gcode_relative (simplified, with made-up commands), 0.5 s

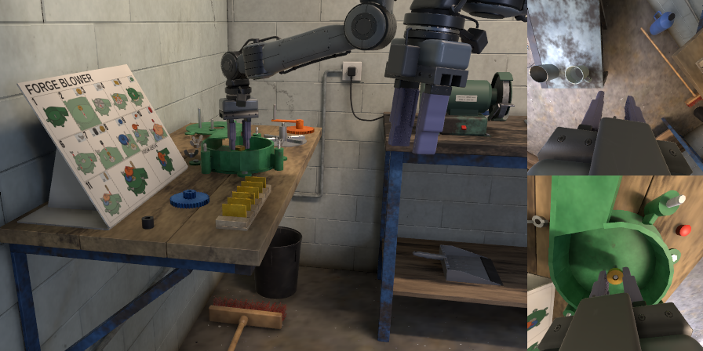R 289 -506 902, 0 -1 -100, -100 -1 0, 28. L 260 243 1072, 12 1 -99, 9 -100 0, 39. Base. Camera 631 791 1217, -29 -91 -29, -95 30 0

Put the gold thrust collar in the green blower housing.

T1 G91 G1 X0.3 Y0.3 Z-8.8 A0.0 B0.0 C0.0 S0.0
